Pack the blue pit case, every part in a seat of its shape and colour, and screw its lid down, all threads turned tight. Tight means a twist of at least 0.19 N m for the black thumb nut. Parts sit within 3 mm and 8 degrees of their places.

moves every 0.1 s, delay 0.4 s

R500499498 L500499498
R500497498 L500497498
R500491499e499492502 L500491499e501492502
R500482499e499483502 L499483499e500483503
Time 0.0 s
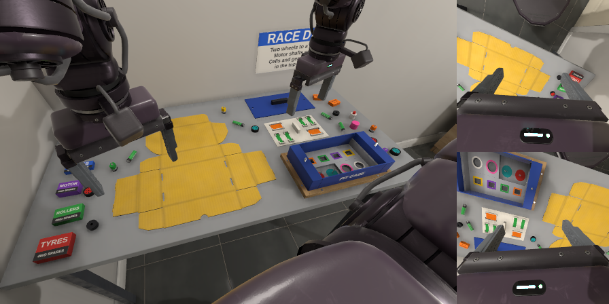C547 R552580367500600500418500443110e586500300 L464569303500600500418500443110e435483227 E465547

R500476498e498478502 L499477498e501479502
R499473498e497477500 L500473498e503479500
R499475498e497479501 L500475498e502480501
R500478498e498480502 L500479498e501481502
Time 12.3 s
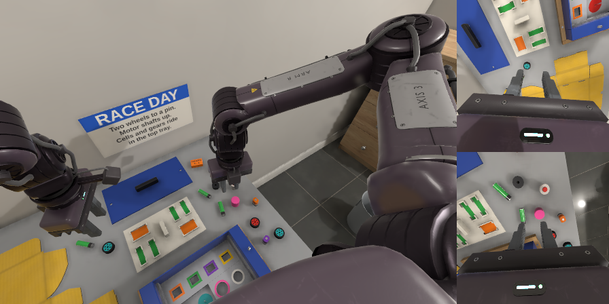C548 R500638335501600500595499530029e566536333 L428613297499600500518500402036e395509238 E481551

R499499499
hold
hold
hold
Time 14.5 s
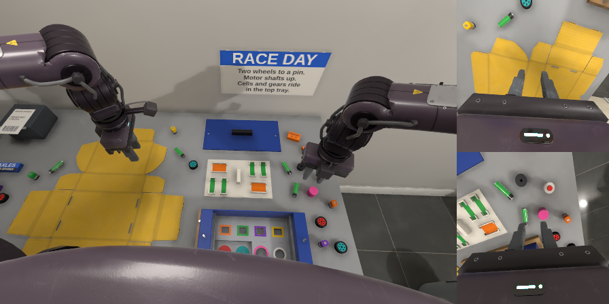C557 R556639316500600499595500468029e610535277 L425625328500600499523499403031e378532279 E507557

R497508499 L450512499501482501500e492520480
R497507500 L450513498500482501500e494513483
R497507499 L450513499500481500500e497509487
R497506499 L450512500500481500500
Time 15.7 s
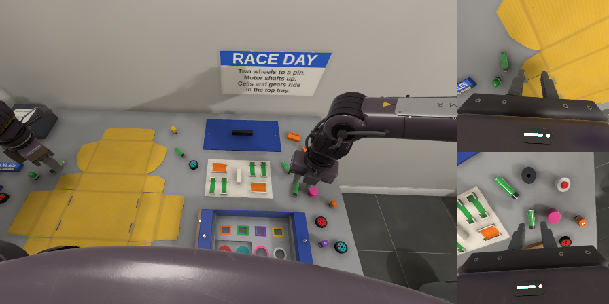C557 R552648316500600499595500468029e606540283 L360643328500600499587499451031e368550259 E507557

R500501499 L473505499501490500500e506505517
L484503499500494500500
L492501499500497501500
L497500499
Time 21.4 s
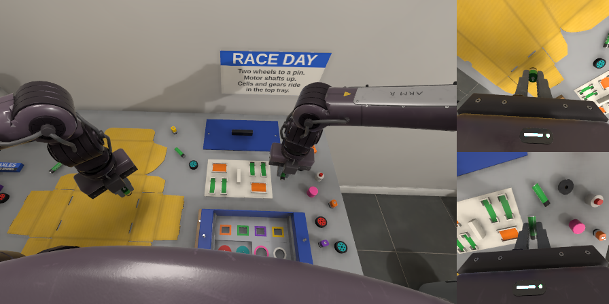C557 R538648326500600500599500484013e593543293 L435632303499600500570500571014e373549274 E507557

R491500507501497500500 L553503486500485500500e560483550
R492500506500497500500 L553503486500485500500e565486542
R492500505500497500500 L553505485500485499500e568493533
R494500504 L553507485500485499500e565503525
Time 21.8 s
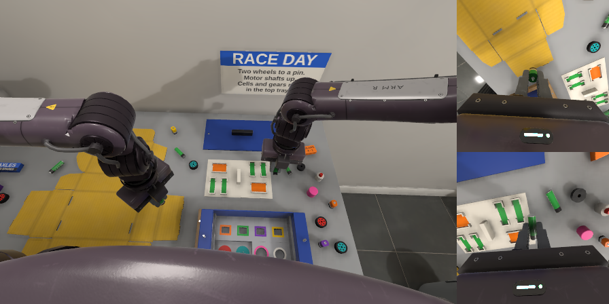C557 R532649330500600500600500490013e588544296 L461633296500600500550500587014e392541299 E507557

R494500504500499500500 L553509485500485499500e561512519
R495500503500498500500 L551512485500486500500e558516513
R496500502 L547514486500486499500e556510505
L535515489500489499500e544502500
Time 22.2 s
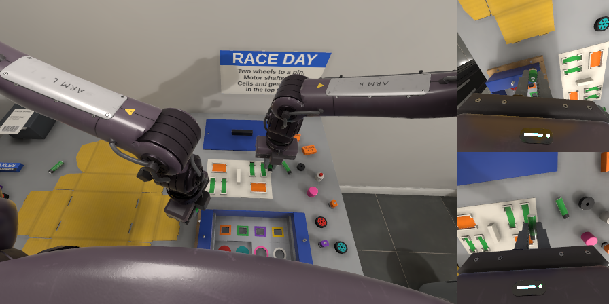C557 R529649333500600500600500494013e584544298 L484635290500600500529500596014e422538315 E507557

R498499500 L522515493500492500500e528504499
R498500500500499500500 L512512496500495500500
R498499500 L506508498500497499500
hold
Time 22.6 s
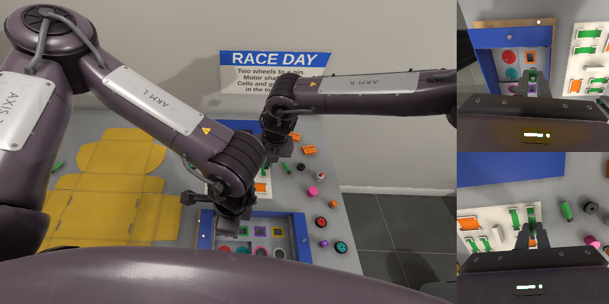C557 R527649334500600500600500496013e581544299 L502641285500600500511500599014e446542318 E507557

hold
R499499499
hold
hold
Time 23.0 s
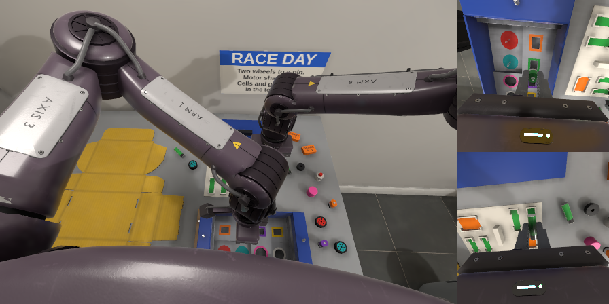C557 R526649335500600500600500496013e581544299 L507646284500600500504500600014e451545318 E507557

L499500499
hold
R499499499
hold
R499499499
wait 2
R500505499 L499506501
R500511499 L499513502500499500500
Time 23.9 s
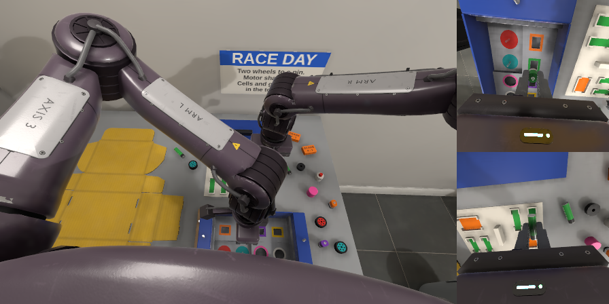C557 R526649335500600500600500496013e581544299 L507646284500600500504500600014e451545318 E507557

R500515499 L499516501
R499515499 L499515499
R500512499 L499511499
R500508499 L499507499
R499505499 L500503499
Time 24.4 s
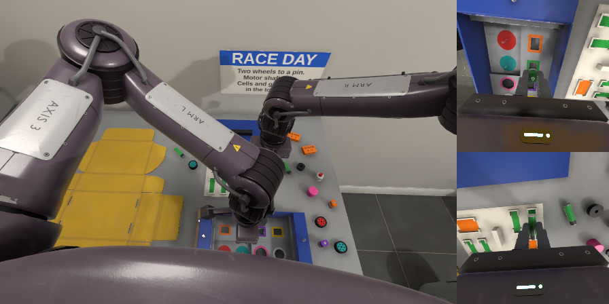C557 R526654335500600500600500496013e580547300 L507651285500600500503500600014e451548318 E507557

R499504499
R500502499
hold
hold
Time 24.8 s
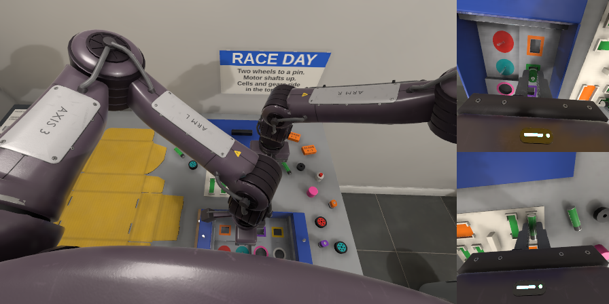C557 R526658335500600500600500496013e579549300 L507654284500600500503500600014e451550318 E507557

hold
L499500499
L498500499
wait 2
L499500500
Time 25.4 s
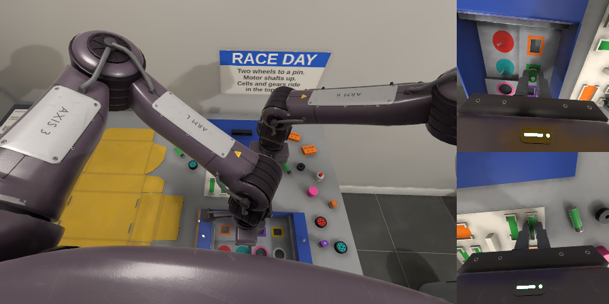C557 R526659335500600500600500496013e579550300 L507654284500600500503500600014e451550318 E507557

hold
hold
L499503499
R499499499500500500510 L499505499501500500510
R499499499500500500509 L499504499501500501509
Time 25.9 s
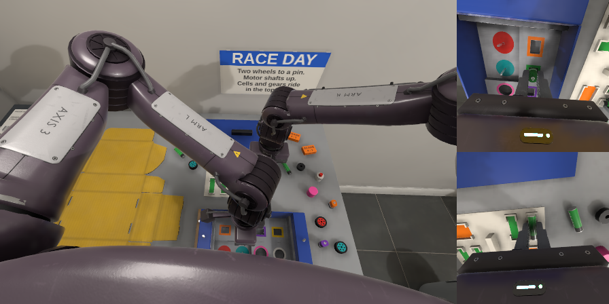C557 R526659335500600500600500496013e579550300 L506655284500600500503500600014e451550318 E507557

hold
L500500499500500500500
hold
hold
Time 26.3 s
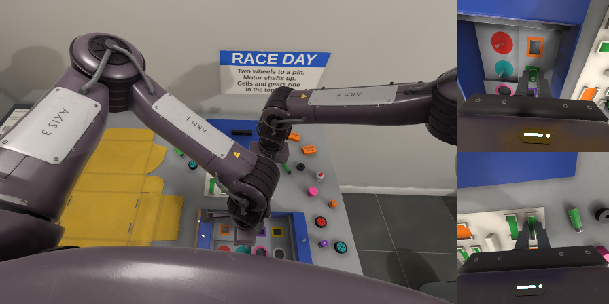C557 R526658335500600500600500496013e579550300 L506656285500600500503500600014e452551318 E507557

R500499499 L500498499
R500496499 L500492499
R500492499501501500500 L499484499e497488501
R500487500501505500500 L497473501500498500500
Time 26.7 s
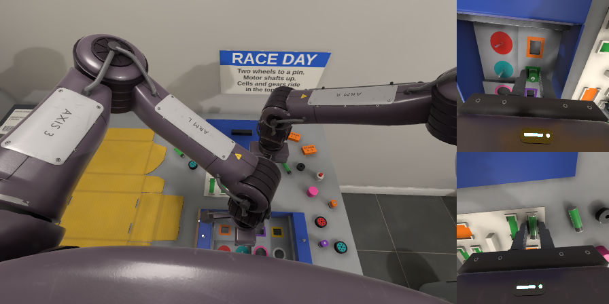C557 R526658335500600500600500496022e579550300 L506656285500600500503500600023e452552318 E507557

R502483502500510500500 L495464506500496500500
R506484506499517500500 L488463517500494500500
R509485510500523500523 L479466529500492500512
R512489513500525500500 L473476537500492500500
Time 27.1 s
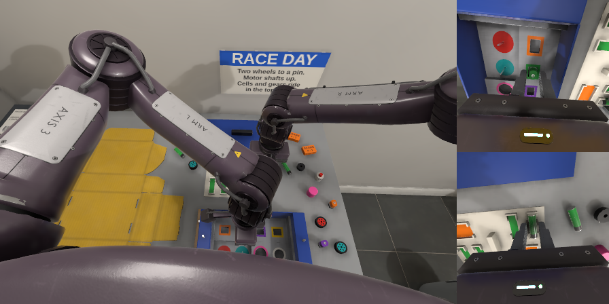C557 R526656335500600500600500495022e580548300 L506651284500600500503500600023e450547318 E507557

R514492515500525500500 L471485541500492500500e456485493
R515495516500526499500 L470492543500492500500
R515495516500526499500 L470497543500492500500
R516497515500525500500 L469501543500492501500
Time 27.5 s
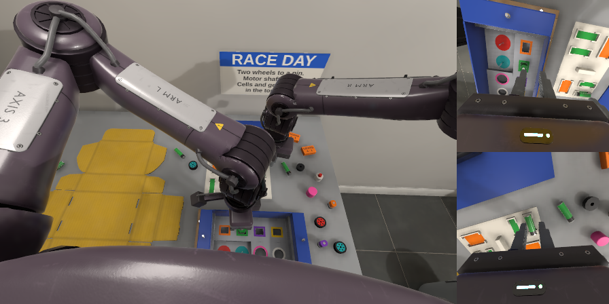C557 R530651339500600500594501467022e583548299 L500637295500600500493500600023e434539317 E507557

R516498516500525500500e498504501 L469503544500492501500
R516499515500525500500e497503503 L470505544500492500500
R515499516500525500500 L470507543501491500500
R516500516500525500500 L470508542501491500500e490503496
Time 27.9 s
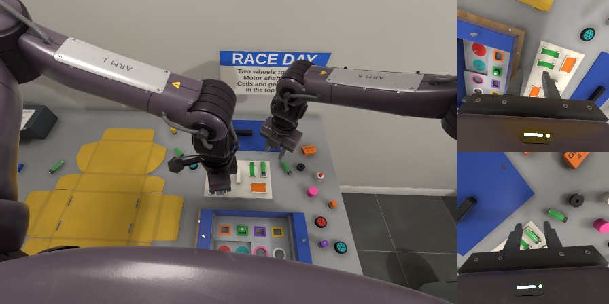C557 R536648346500600500574500433045e585549298 L487634313500600500481500598035e418535313 E507557

R515500516501525500500 L470509543500492500500
R515500515501525500500 L470510543500492500500
R516501515500525500500 L471511542501492501500
R516501516500526500500 L471511542501492501500
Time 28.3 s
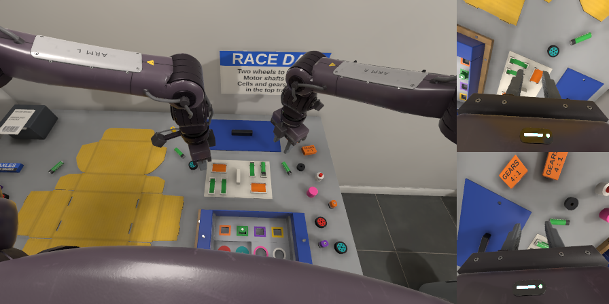C557 R544648353500600499543500410045e584551298 L473637333500600500468500595035e410537310 E507557

R515501515500525500500 L471512542501492500500
R515501514500523499500 L471513541501492500500
R513501512500521499500 L473512539501492500500e519510509
R510501508501516500500 L479510532501494500500
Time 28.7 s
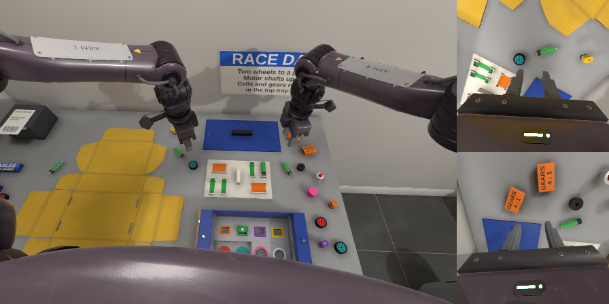C557 R551649362500600500500500400045e582554299 L459642355500600500455500589035e409540310 E507557

R507500505501511500500 L484507523501495500500
R505499502500506500500 L490504513
R502499500500503500500 L495501506500499500500
L498500501500499501500
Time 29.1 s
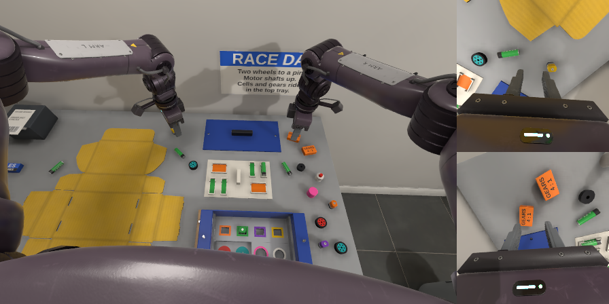C557 R557649368500600500469500405045e577557300 L447648372500600500445500584035e415544313 E507557

hold
L501499499
hold
R500499498
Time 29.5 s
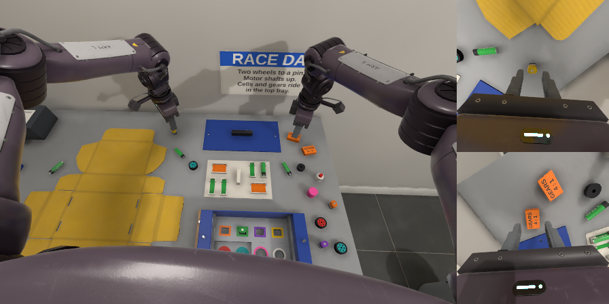C557 R558650369500600500463500407045e576557300 L444650376500600500443500582035e417547314 E507557

hold
hold
hold
hold
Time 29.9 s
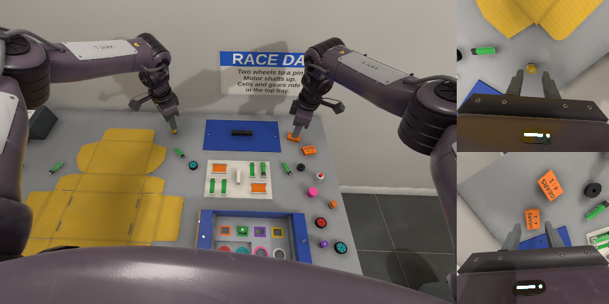C557 R558650369500600500463500407045e575557300 L444650376500600500443500582035e418547314 E507557

hold
hold
hold
hold
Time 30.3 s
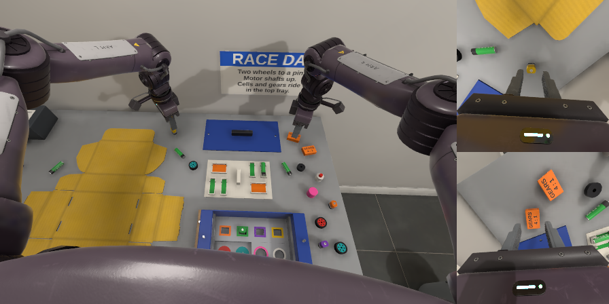C557 R558650369500600500463500407045e575557300 L444650376500600500443500582035e418547314 E507557

hold
hold
hold
hold
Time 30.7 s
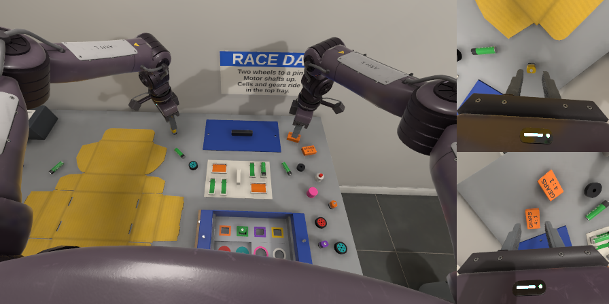C557 R558650369500600500463500407045e575557300 L444650376500600500443500582035e418547314 E507557

hold
hold
hold
hold
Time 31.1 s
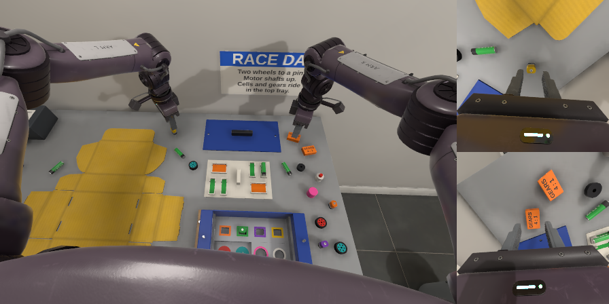C557 R558650369500600500463500407045e575557300 L444650376500600500443500582035e418547314 E507557

hold
hold
hold
hold
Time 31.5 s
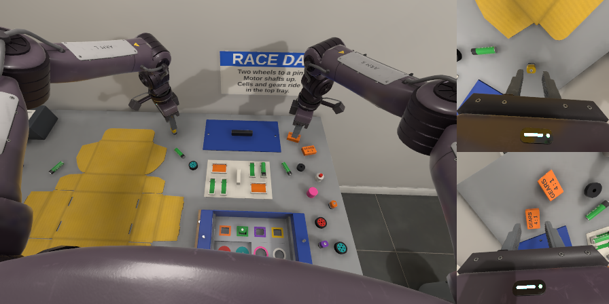C557 R558650369500600500463500407045e575557300 L444650376500600500443500582035e418547314 E507557

hold
hold
hold
R501504498 L500500498500498500500
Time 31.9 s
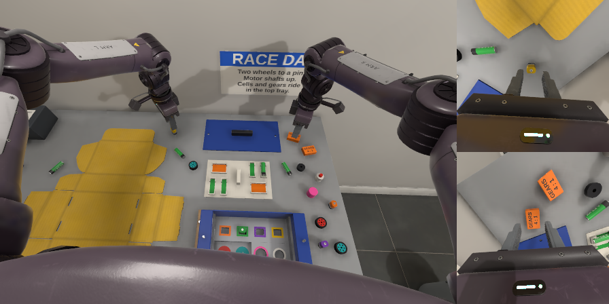C557 R558650369500600500463500407045e575557300 L444650376500600500443500582035e418547314 E507557

R501509497500501500500 L501501497500496500500
R500515497 L501503497500494500500
R500518498 L501506496500492499500
R500515498 L500511497500494500500
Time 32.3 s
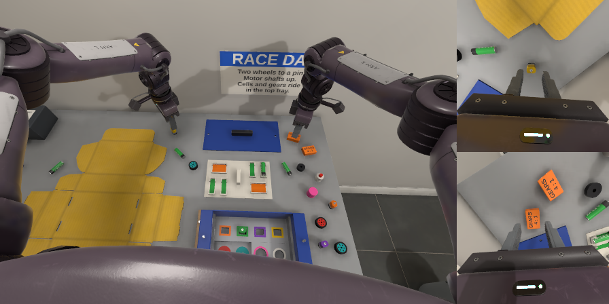C557 R558650369500600500463500407045e575558300 L444650376500600500442500582035e418547314 E507557

R500509498 L500514498500497500500
R501504498 L501513498
L500509498
L500503499
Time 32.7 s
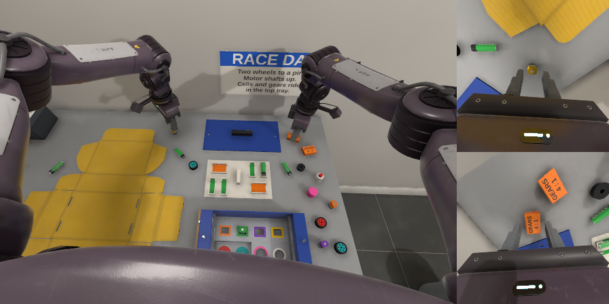C557 R558658369500600499462500407045e572562301 L444653376500600500434500575035e417549314 E507557

hold
hold
R500499497500500500480 L500499498500500500465
hold
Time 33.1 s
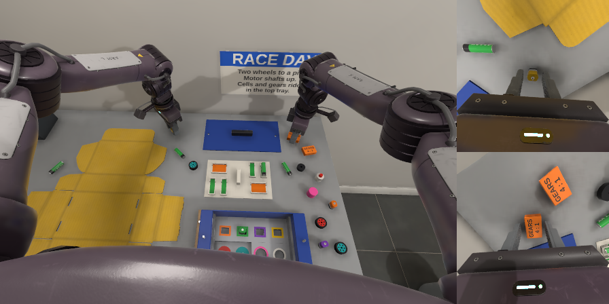C557 R558659369500600500462500407045e571563301 L444658376500600500434500575035e419552314 E507557

hold
hold
hold
hold
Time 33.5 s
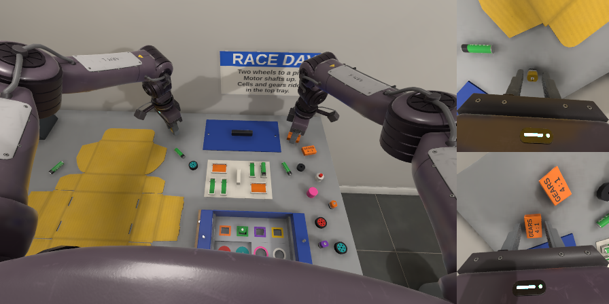C557 R558659369500600500462500407045e571563301 L444658376500600500434500575031e419552314 E507557

hold
hold
hold
L501499498
